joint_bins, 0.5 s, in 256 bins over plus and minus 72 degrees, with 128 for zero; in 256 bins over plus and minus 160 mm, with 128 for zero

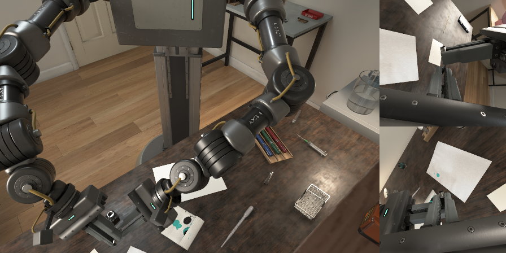R joints 78 15 -90 50 -47 20 -73, 713 -62 136, 19 65 -73, 41 -73 -54, 9. L joints 69 14 -87 66 -27 1 -75, 685 -49 117, 36 -73 -58, -55 -67 50, 7. Torso joints 734. Base. Camera 924 124 707, -70 -5 -71, -7 100 0

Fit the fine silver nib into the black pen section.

128 128 128 128 128 128 128 0 124 127 139 127 122 126 153 0 128 128 128 128
